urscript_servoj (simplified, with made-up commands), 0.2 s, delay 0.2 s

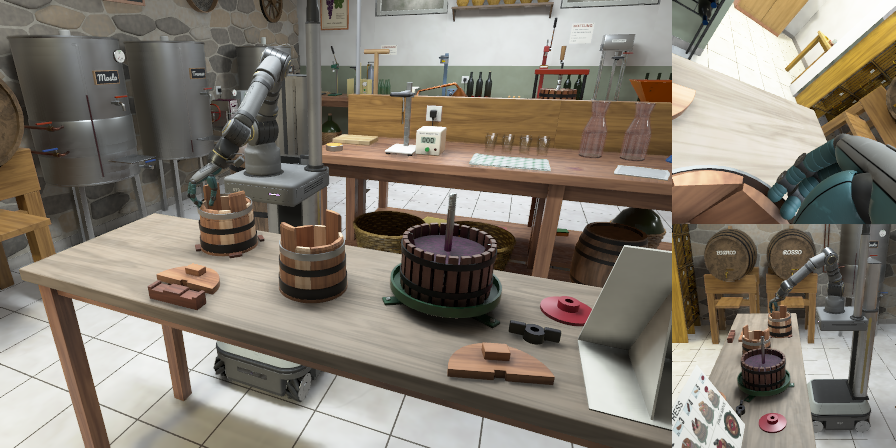R joints -68 27 -52 116 -25 33 88, 475 68 137, 1 -1 -100, 70 -72 1, 17, tips 13 23 105, 18 56 105, 4 50 102. Torso joints 539. Base. Camera 1387 861 514, -86 -37 -36, -39 92 0
servoj([-1.1861, 0.4767, -0.9043, 2.0315, -0.4329, 0.5797, 1.5272])
rq_move(200)
set_thumb([0.013, 0.023, 0.105])
set_index([0.018, 0.056, 0.105])
set_middle([0.004, 0.050, 0.102])
set_torso([0.539])
set_base([0.000, 0.000, 0.0000])

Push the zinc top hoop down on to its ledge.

servoj([-1.1535, 0.4936, -0.8825, 2.0242, -0.4140, 0.5641, 1.5093])
rq_move(175)
set_thumb([0.013, 0.023, 0.104])
set_index([0.018, 0.056, 0.106])
set_middle([0.003, 0.065, 0.106])
set_torso([0.538])
set_base([0.000, 0.000, 0.0001])
